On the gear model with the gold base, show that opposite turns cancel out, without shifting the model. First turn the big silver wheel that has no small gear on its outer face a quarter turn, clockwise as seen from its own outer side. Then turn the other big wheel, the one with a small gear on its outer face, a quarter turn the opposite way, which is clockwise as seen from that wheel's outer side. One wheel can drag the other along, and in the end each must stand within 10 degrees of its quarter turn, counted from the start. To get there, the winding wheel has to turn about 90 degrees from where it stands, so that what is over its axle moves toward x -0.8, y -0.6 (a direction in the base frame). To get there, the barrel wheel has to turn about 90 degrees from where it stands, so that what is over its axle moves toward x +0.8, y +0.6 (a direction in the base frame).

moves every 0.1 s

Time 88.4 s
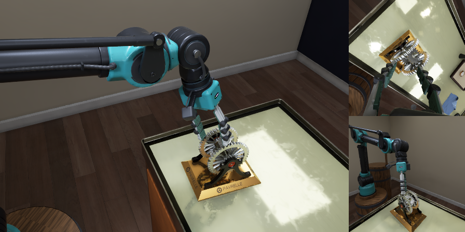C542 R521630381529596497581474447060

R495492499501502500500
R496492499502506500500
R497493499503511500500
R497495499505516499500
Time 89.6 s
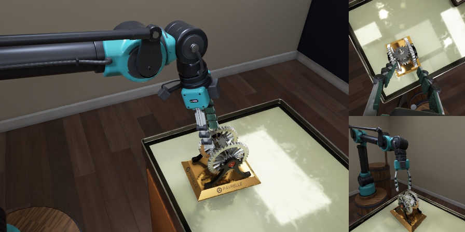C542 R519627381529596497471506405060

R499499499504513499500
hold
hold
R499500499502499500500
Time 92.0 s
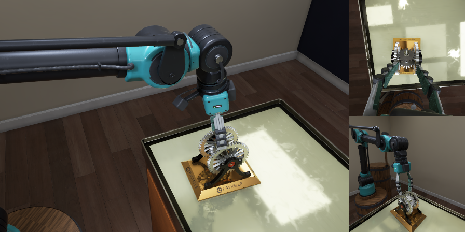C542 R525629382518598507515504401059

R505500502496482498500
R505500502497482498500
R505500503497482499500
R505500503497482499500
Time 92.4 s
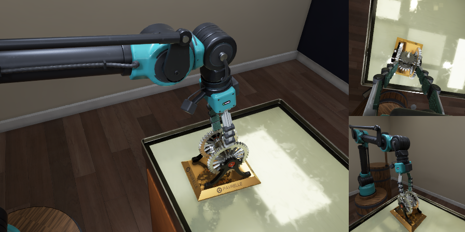C542 R527628383518598506540498408059

R505500502497481499500
R505501502498481499500
R505501502499482500500
R504501501500482501500
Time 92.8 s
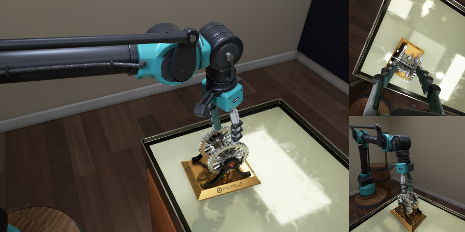C542 R529628384517598509564496423059

R504502501500482502500
R505502501501483503500
R505502501501484504500
R504502500501486503500
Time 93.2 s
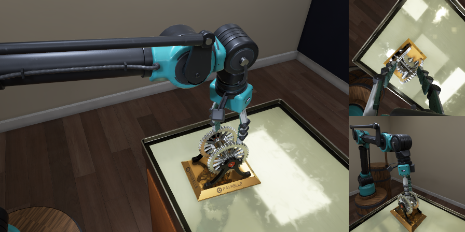C542 R531628384509599514581501441060

R503502500500489502500
R501502500500493502500
R501502500500496501500
R500500499
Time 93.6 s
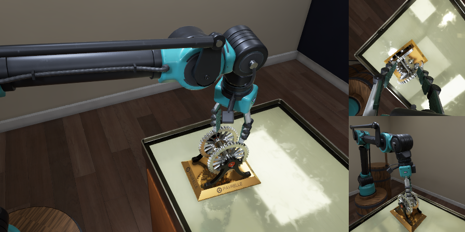C542 R532629385504599516586504449060

R500498499499499500500
R500495499
R500493499
R499492500
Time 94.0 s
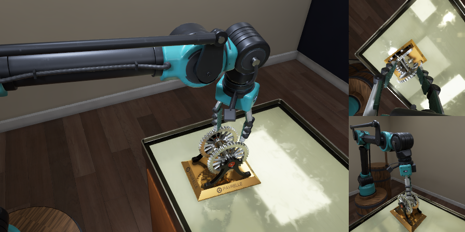C542 R532627384504599515586504449060

R499493500
hold
hold
hold
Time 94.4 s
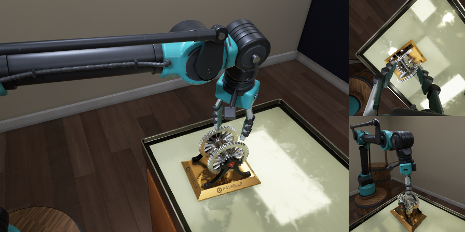C542 R532626385504599515586504449060

R500494500500500500535
R501487500500500500540
R501480499500500500540
R501473499500500499540
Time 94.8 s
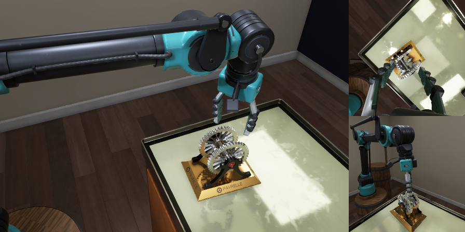C542 R533620384504599515586504449075

R501466498500500499540
R500463498500500500535
R499466497
R499471497
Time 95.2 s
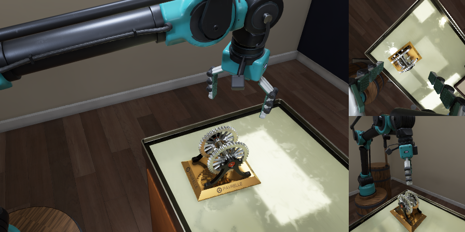C542 R534606384504599515586504449116

R499479498
R499487498
R499493499
hold
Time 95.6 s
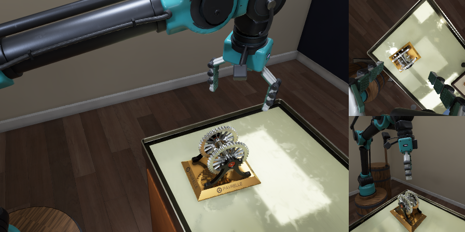C542 R534601383504599515586504449116

hold
hold
hold
hold
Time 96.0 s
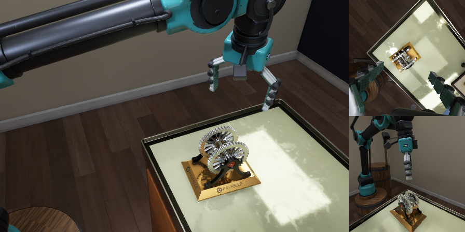C542 R534601383504599515586504449116

hold
hold
hold
hold
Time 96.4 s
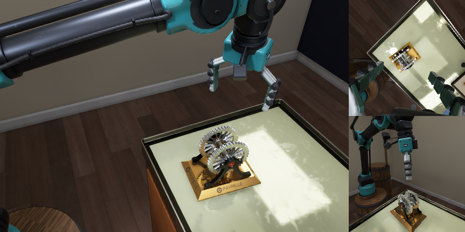C542 R534601383504599515586504449116

hold
hold
hold
hold
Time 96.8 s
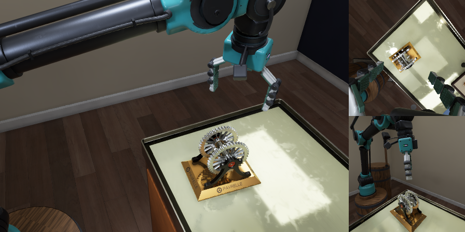C542 R534601383504599515586504449116

hold
hold
hold
hold
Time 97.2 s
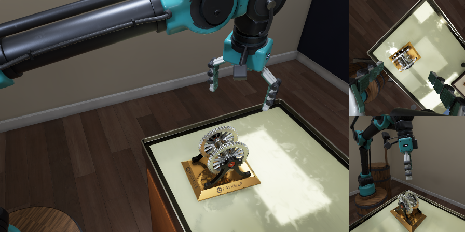C542 R534601383504599515586504449116

done
